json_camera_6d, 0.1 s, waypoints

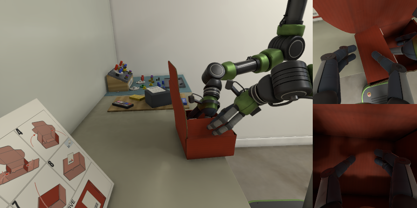R 144 106 763, -42 87 26, -23 -39 89, 44, tips 0 -31 145, 12 30 146, -12 30 146. L 181 66 609, -69 62 39, 29 -25 92, 36, tips 0 25 145, 12 -28 147, -12 -29 147. Base. Camera 399, -6 -93 -35
{"right": {"position": [0.144, 0.106, 0.763], "rotation": [-0.875, -0.317, -0.365, -0.232, -0.386, 0.893], "gripper": 0.044, "thumb": [0.000, -0.031, 0.145], "index": [0.012, 0.030, 0.146], "middle": [-0.012, 0.030, 0.146]}, "left": {"position": [0.181, 0.066, 0.609], "rotation": [-0.666, -0.746, 0.004, 0.291, -0.255, 0.922], "gripper": 0.036, "thumb": [0.000, 0.025, 0.145], "index": [0.012, -0.028, 0.147], "middle": [-0.012, -0.029, 0.147]}, "base": [0.000, 0.000, 0.000]}

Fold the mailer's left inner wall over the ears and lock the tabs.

{"right": {"position": [0.146, 0.115, 0.767], "rotation": [-0.880, -0.314, -0.356, -0.234, -0.366, 0.901], "gripper": 0.047, "thumb": [0.000, -0.030, 0.146], "index": [0.012, 0.030, 0.147], "middle": [-0.012, 0.035, 0.149]}, "left": {"position": [0.186, 0.084, 0.620], "rotation": [-0.737, -0.673, -0.068, 0.177, -0.288, 0.941], "gripper": 0.031, "thumb": [0.000, 0.022, 0.146], "index": [0.012, -0.024, 0.147], "middle": [-0.012, -0.025, 0.147]}, "base": [0.000, 0.001, 0.000]}
